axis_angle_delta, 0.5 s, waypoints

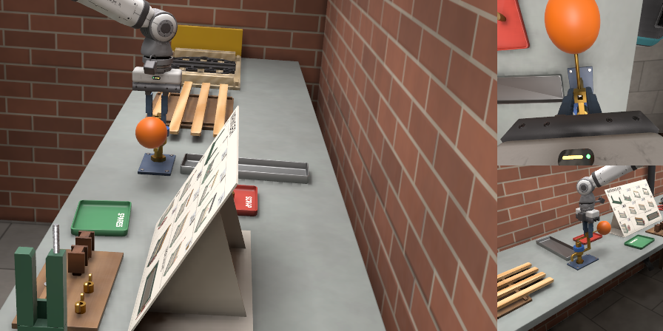R 502 417 133, 1 0 -100, -98 -21 -1, 21. Camera 1023 -1226 636, -16 93 -33, 98 20 7

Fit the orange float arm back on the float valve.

position: 0.0 0.1 -0.9; rotation: -0.95 -0.22 -0.24 0.1; gripper: 0.0
